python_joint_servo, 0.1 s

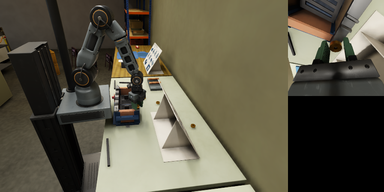R joints 13 18 140 1 21 -134, 341 -65 140, 0 0 -100, 86 51 0, 37. Torso joints 579. Base. Camera 192 -845 682, 20 84 -51, 97 -23 2
arm.servo_j([0.230, 0.319, 2.450, 0.010, 0.373, -2.345])
arm.gripper.move(0.037)
torso.move(0.579)
base.move(0.000, 0.000, 0.000)

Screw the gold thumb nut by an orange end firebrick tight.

arm.servo_j([0.229, 0.320, 2.450, 0.009, 0.373, -2.377])
arm.gripper.move(0.000)
